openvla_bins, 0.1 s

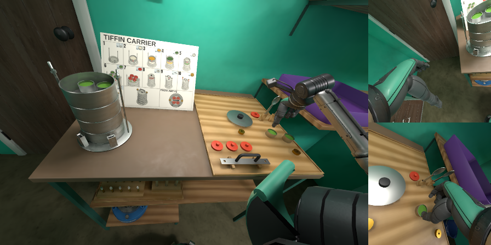R 397 -8 570, -9 78 62, 56 -48 68, 29, tips 15 16 125, 14 77 125, 7 44 74, -10 40 66, -21 39 60. L -415 26 102, -14 74 65, 56 61 -57, 96, tips 15 12 123, 21 -106 124, 4 -106 125, -13 -107 122, -28 -104 102. Base. Head -35 29. Camera 393, 15 -74 -66

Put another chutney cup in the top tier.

130 132 128 128 128 127 77 128 128 128 128 128 128 128 128 128 128 128 128 128 128 128 128 128 128 128 128 128 255 128 128 128 128 128 128 128 128 128 128 128 128 128 128 128 128 128 128 128 128
